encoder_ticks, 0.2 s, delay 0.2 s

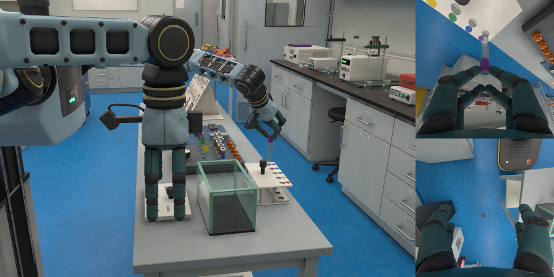R joints 23 109 -15 124 -71 87 117, 350 -383 279, 0 0 -100, 0 100 0, 112, tips 19 -66 131, 19 66 131, -19 66 131, -19 -66 131. L joints 87 28 -98 71 54 -80 5, 660 241 172, 43 40 -81, -70 72 -2, 11, tips 19 14 131, 19 -14 131, -19 -7 129, -19 8 129. Torso joints 731. Base. Camera 375 -918 540, 6 95 -32, 100 -7 0
2306,3286,1876,3456,1242,3042,3382,112,19,-66,131,19,66,131,-19,66,131,-19,-66,131,3041,2364,929,2857,2663,1140,2101,11,19,14,131,19,-14,131,-19,-7,129,-19,8,129,731,0,0,2048

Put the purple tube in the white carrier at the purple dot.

2305,3285,1877,3456,1242,3042,3382,112,19,-66,131,19,66,131,-19,66,131,-19,-66,131,3013,2358,922,2844,2646,1167,2116,0,19,9,129,19,-4,127,-19,-5,128,-19,6,128,731,0,0,2048
